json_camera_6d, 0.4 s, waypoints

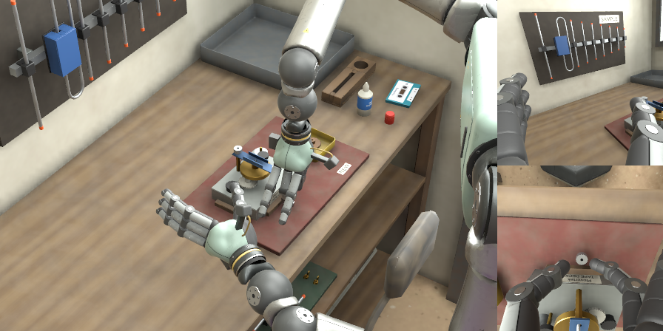R 95 53 1757, 1 76 65, -47 58 -67, 25, tips 0 -22 145, 23 101 131, 0 20 147, -23 102 129. L -85 58 1502, -51 -66 55, 81 -17 55, 126, tips 0 76 145, 23 -74 147, 0 -74 147, -23 -74 147. Base. Camera 1249, -1 -76 -65
{"right": {"position": [0.095, 0.053, 1.757], "rotation": [0.884, 0.302, -0.357, -0.467, 0.579, -0.668], "gripper": 0.025, "thumb": [0.000, -0.022, 0.145], "index": [0.023, 0.101, 0.131], "middle": [0.000, 0.020, 0.147], "ring": [-0.023, 0.102, 0.129]}, "left": {"position": [-0.085, 0.058, 1.502], "rotation": [0.271, -0.733, -0.624, 0.814, -0.171, 0.555], "gripper": 0.126, "thumb": [0.000, 0.076, 0.145], "index": [0.023, -0.074, 0.147], "middle": [0.000, -0.074, 0.147], "ring": [-0.023, -0.074, 0.147]}, "base": [0.000, 0.000, 0.000]}

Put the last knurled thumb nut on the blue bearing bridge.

{"right": {"position": [0.089, 0.056, 1.760], "rotation": [0.884, 0.302, -0.358, -0.468, 0.578, -0.668], "gripper": 0.025, "thumb": [0.000, -0.023, 0.145], "index": [0.023, 0.103, 0.129], "middle": [0.000, 0.020, 0.147], "ring": [-0.023, 0.102, 0.130]}, "left": {"position": [-0.085, 0.058, 1.502], "rotation": [0.271, -0.734, -0.623, 0.814, -0.170, 0.555], "gripper": 0.126, "thumb": [0.000, 0.076, 0.145], "index": [0.023, -0.074, 0.147], "middle": [0.000, -0.074, 0.147], "ring": [-0.023, -0.074, 0.147]}, "base": [0.000, 0.000, 0.000]}
